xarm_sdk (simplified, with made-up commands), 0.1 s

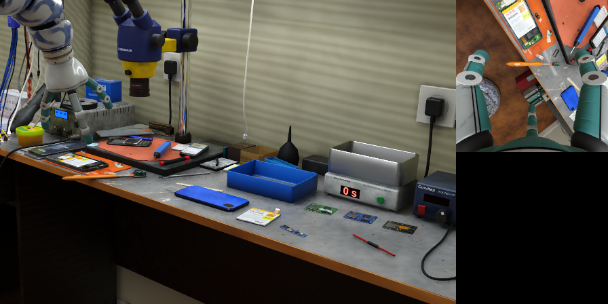R 678 182 135, 36 4 -93, 46 -87 14, 142, tips 0 -82 146, 71 41 147, -71 41 146. Camera -136 -843 421, 77 59 -26, 61 -79 4
arm.set_servo_cartesian([678.0, 182.3, 135.3, 171.3, -19.6, 30.9])
arm.set_gripper_position(850)
arm.move_thumb(0.0, -82.3, 146.4)
arm.move_index(70.5, 40.7, 146.7)
arm.move_middle(-70.5, 41.0, 146.5)

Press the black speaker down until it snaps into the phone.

finish()
